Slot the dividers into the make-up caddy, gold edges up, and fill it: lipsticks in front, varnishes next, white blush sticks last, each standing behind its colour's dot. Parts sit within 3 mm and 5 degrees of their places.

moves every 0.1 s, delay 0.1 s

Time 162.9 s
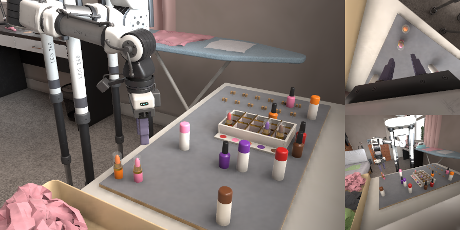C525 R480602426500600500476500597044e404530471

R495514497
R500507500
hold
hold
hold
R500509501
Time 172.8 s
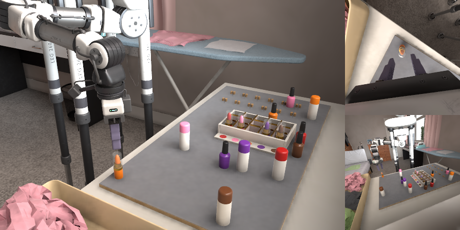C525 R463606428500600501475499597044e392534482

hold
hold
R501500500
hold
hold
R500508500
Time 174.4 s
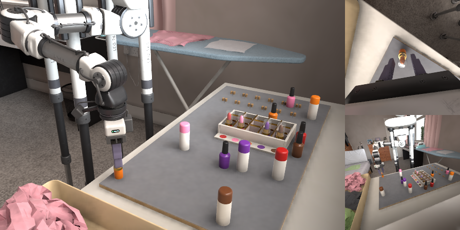C525 R464619428500600500476500597044e392542480

hold
hold
hold
hold
hold
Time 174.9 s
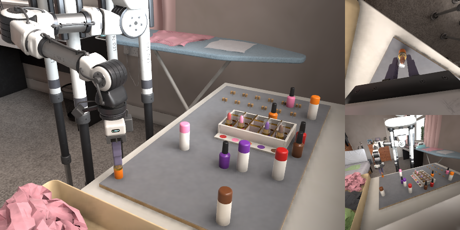C525 R464619428500600500476500597023e392542480

R500500500500500500495
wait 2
R501489500e501490500
R502476501
R508463504
R515456508501501500500
R525457513e511476493
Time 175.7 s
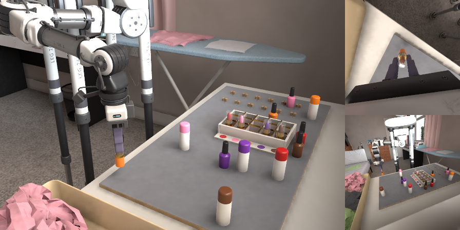C525 R465610429500600499476501597023e392536481

R533463516e515477489
R540471519500501500500e521480484
R544479522
R546487523500501500500
R547492523501501500500e530491477
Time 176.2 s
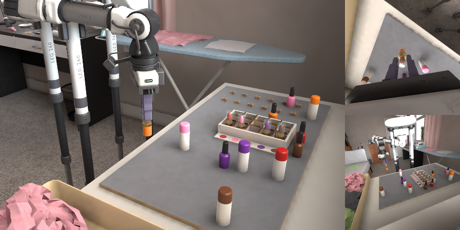C525 R486591439500600499477501597023e401526474

R548496524501501500500e534491476
R549498524500501500500e537493476
R549500524500501499500e540496477
R548500524500502499500e542496479
R548500523e545496481
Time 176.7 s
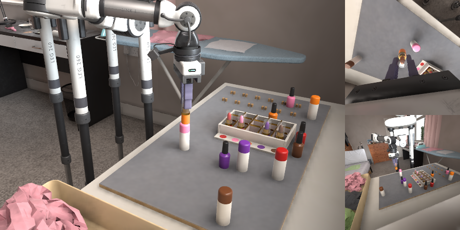C525 R511589452500600500480500598023e420522462

R548500523500501500500e548496483
R548500524e549497485
R549500524500501499500e550498488
R549500523500501499500e551499491
R548500523500502500500e552500494
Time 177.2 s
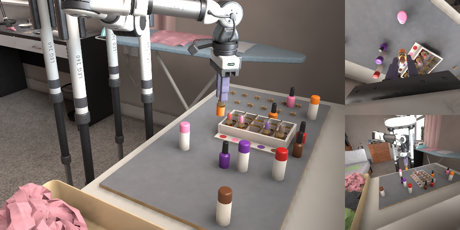C525 R537589465500600500482500598023e446519454

R548500524e552500497
R547501523500501499500e550500501
R541506520
R533512516
R519514509
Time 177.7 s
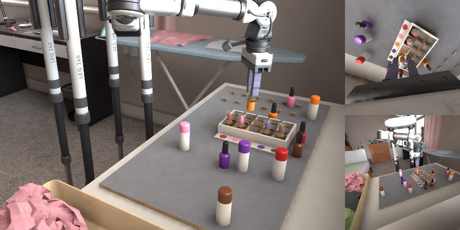C525 R561591477500600500484500599023e473520453

R506512502
R500506500
R499502500
hold
hold
hold
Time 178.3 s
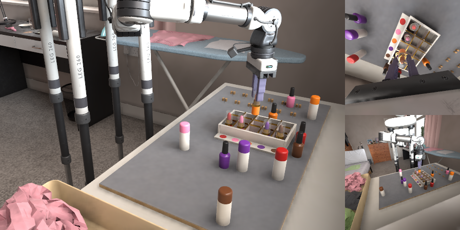C525 R564595478500600500484500599023e479523453

hold
R500508500501501500500
R500519500e503507499
R500532500e505512498
R500539500e506518497
R500538500e506520497
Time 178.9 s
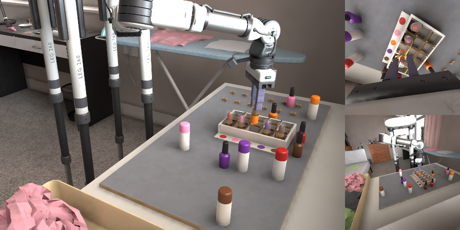C525 R564605478500600500485500599023e479526452

R500531500e504516498
R500519500
R500509500500500500510
R500502500500500500509
hold
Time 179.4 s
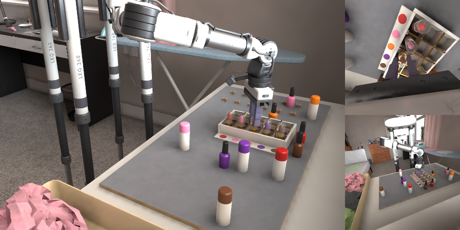C525 R564617478500600500485500599023e481534451

hold
hold
hold
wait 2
R500490500
R500478500
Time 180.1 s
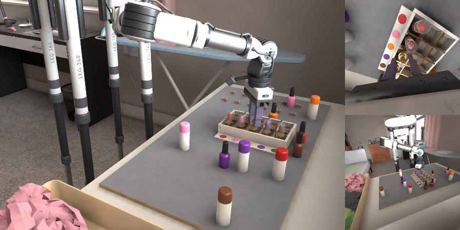C525 R564617479500600501485499599032e481534451

R502466499e497481503
R506459499500500500504
R519462496
R533472493
R543485489e537498511
